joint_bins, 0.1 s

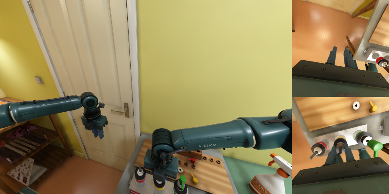R joints 98 6 -107 108 -92 74 -77, 340 44 143, 8 0 -100, -1 -100 0, 25. L joints 109 76 -113 110 92 -84 33, 402 380 190, 1 0 -100, 0 -100 0, 24. Torso joints 330. Base. Camera 117 28 588, 86 28 -42, 31 -95 0

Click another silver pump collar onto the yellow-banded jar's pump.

128 129 128 128 128 128 127 28 128 128 128 128 128 128 128 55 128 128 128 128
